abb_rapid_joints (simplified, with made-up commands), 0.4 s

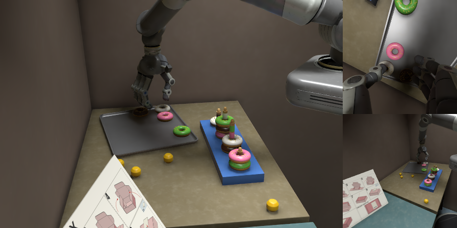R joints -38 62 -48 84 -110 -68 103, 683 89 86, -1 0 -100, 30 95 0, 70, tips 0 -47 176, 30 45 178, 0 45 178, -30 45 178. Torso joints 809. Camera -207 1144 629, 56 -72 -40, -80 -60 -3
MoveAbsJ [-38.4,62.0,-48.3,84.1,-110.2,-68.0,103.2], v10, fine, tool0;
g_MoveTo 69.5;
Set_thumb [0.0,-47.5,175.7];
Set_index [30.3,45.1,177.8];
Set_middle [0.0,45.4,178.3];
Set_ring [-30.3,45.2,177.9];
Set_torso [809.0];

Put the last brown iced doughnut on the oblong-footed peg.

MoveAbsJ [-31.5,69.6,-46.2,65.6,-110.0,-74.4,110.4], v200, fine, tool0;
g_MoveTo 70.1;
Set_thumb [0.0,-47.9,175.7];
Set_index [30.3,45.3,177.9];
Set_middle [0.0,45.7,178.3];
Set_ring [-30.3,45.6,177.9];
